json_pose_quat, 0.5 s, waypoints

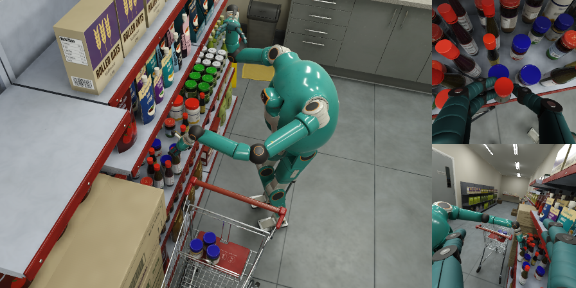R 300 -242 1329, 31 95 -7, 94 -29 20, 126, tips 0 -75 146, 12 74 147, -12 74 147. L 660 70 920, 40 -37 -84, -68 -73 0, 20, tips 0 19 144, 12 -18 146, -12 -17 145. Base. Camera 832 1385 2412, -19 -65 -74, -97 25 3
{"right": {"position": [0.300, -0.242, 1.329], "rotation": [0.344, -0.545, -0.486, -0.590], "gripper": 0.126, "thumb": [0.000, -0.075, 0.146], "index": [0.012, 0.074, 0.147], "middle": [-0.012, 0.074, 0.147]}, "left": {"position": [0.660, 0.070, 0.920], "rotation": [0.105, 0.891, -0.351, 0.267], "gripper": 0.020, "thumb": [0.000, 0.019, 0.144], "index": [0.012, -0.018, 0.146], "middle": [-0.012, -0.017, 0.145]}, "base": [0.000, 0.000, 0.000]}

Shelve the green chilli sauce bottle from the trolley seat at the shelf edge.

{"right": {"position": [0.300, -0.242, 1.330]}, "left": {"position": [0.659, 0.070, 0.912], "rotation": [0.105, 0.891, -0.351, 0.268], "gripper": 0.006, "thumb": [0.000, 0.018, 0.144], "index": [0.012, -0.017, 0.145], "middle": [-0.012, -0.016, 0.145]}}
